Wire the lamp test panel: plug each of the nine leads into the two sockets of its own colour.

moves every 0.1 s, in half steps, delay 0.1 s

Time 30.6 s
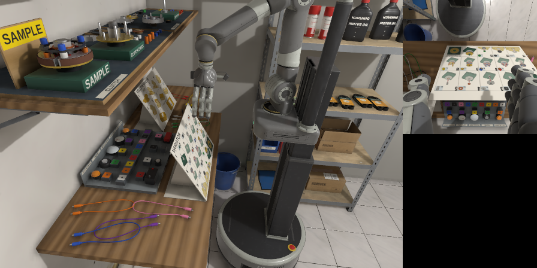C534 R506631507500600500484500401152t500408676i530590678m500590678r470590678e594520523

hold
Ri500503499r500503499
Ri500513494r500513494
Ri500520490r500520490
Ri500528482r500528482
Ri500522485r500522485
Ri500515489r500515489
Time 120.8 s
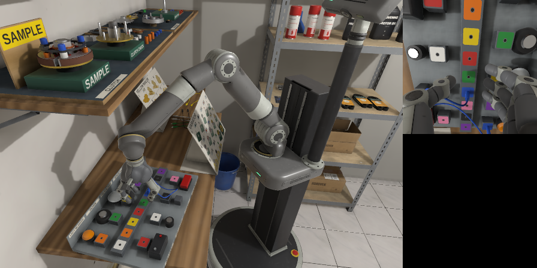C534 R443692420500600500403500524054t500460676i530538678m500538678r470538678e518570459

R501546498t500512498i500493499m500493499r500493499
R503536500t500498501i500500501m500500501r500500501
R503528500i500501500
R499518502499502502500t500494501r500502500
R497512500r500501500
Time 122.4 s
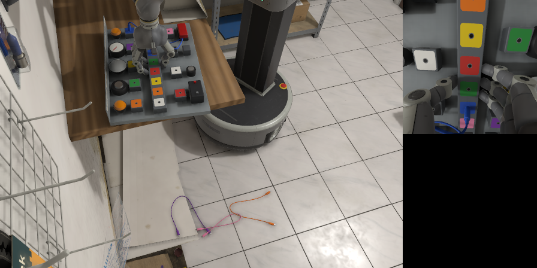C555 R460728479499600500401499483042t500464676i530529678m500530678r470530678e509599542

Rt500501500i500501500m500499500r500501500
Rt500515496i500493498m500492498r500492498
Rt500530490i500485496m500484496r500485496
Rt500539483i500479493m500478493r500479493
hold
Rt500538483i500479493m500478493r500479493
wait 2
R494502497
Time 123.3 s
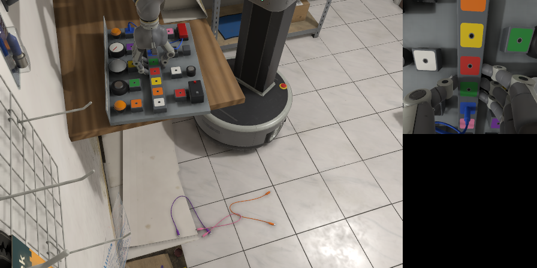C555 R460728479499600500401499483037t500467675i530528677m500528678r470528677e509599542

R485502494
R475502493501498497500
R466502489500496496500
R453502485
R438504480499496498500
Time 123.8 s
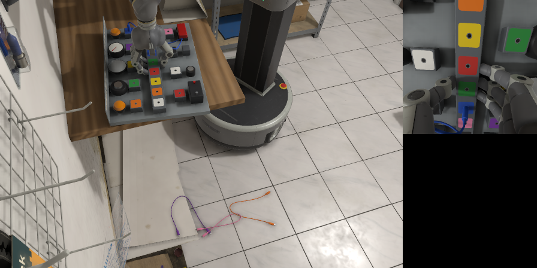C555 R458728479500600501401500483037t500463676i530523677m500523677r470523677e508601541

R425504478
R418506477497496499500i500489496m500489495r500489496
R409506478497496499500t500552481r500494498
R401508480497496502500
R394508486497496504500
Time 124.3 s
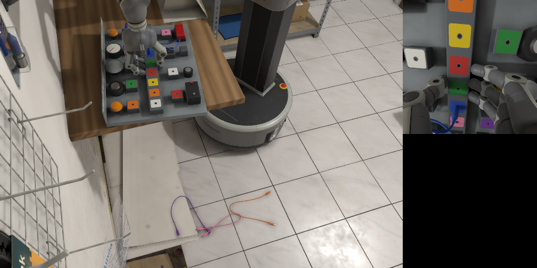C555 R452728476503600501402503480037t500445677i530509672m500506671r470506671e503607538

R491510496502500499500t500562480m500503501r500503502 B500500500
Ri500500501r500504502
Ri500495498m500496499r500498499
hold
R487510498r500491497
